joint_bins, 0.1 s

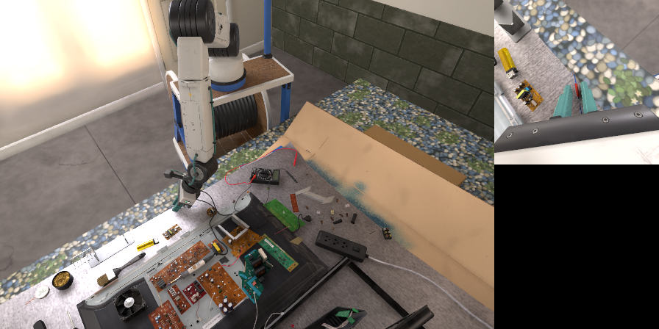R joints 31 53 108 -74 35 147, 659 -434 16, -19 -53 -82, -94 34 0, 18. Camera 1389 -451 930, -63 27 -73, 44 90 -5

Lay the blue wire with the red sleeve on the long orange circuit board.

128 128 128 128 128 128 0
